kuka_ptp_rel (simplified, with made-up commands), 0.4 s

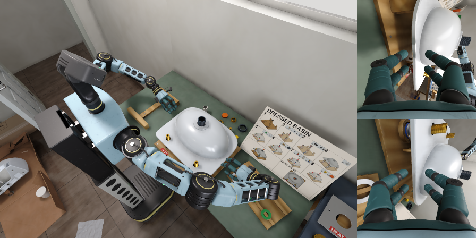R joints 93 79 -126 55 -22 98 51, 375 -476 142, 0 84 -54, -1 54 84, 32, tips 19 -24 131, 19 25 131, -19 25 132, -19 -25 132. L joints 81 50 -107 110 -37 24 -79, 418 -6 143, 1 -88 -47, -1 -47 88, 33, tips 19 24 131, 19 -24 131, -19 -25 131, -19 25 131. Torso joints 672. Base. Camera 22 -597 1013, 35 47 -81, 74 -67 -7

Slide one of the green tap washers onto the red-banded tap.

R: PTP_REL {A1 13.11, A2 11.04, A3 9.20, A4 21.57, A5 -37.25, A6 -5.67, A7 20.46}
R: GRIP(32.2)
R: SET_ring({ring_x 0.0, ring_y 1.0, ring_z 0.1})
L: PTP_REL {A1 18.89, A2 9.95, A3 -10.15, A4 5.88, A5 -11.75, A6 12.10, A7 14.78}
L: GRIP(34.5)
L: SET_thumb({thumb_x 0.3, thumb_y 1.2, thumb_z -0.1})
L: SET_index({index_x 0.0, index_y -1.0, index_z 0.1})
